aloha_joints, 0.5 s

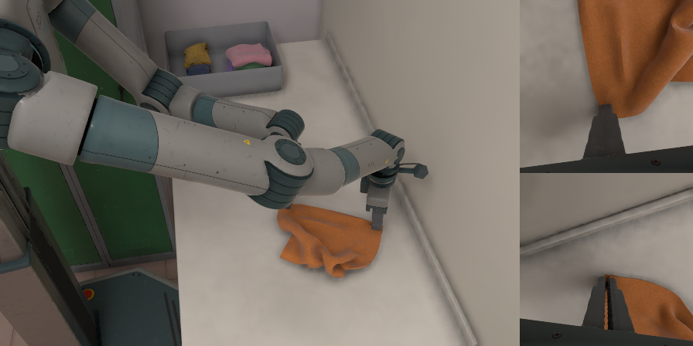R joints 62 14 -87 40 70 -64 -115, 757 -210 17, 8 -5 -100, -57 -82 -1, 5. L joints 31 -7 -45 71 16 -96 11, 562 -77 16, 3 -2 -100, -57 -82 0, 0. Torso joints 936. Base. Camera 257 -855 1029, 20 65 -73, 95 -30 -1
[0.540, -0.125, -0.789, 1.239, 0.286, -1.671, 0.184, 0.00, 1.086, 0.247, -1.516, 0.691, 1.217, -1.118, -2.006, 0.04, 0.936, 0.000, 0.000, 0.000]

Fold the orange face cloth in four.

[0.547, -0.125, -0.781, 1.283, 0.297, -1.724, 0.191, 0.31, 1.084, 0.245, -1.518, 0.686, 1.216, -1.115, -2.009, 0.05, 0.936, 0.000, 0.000, 0.000]
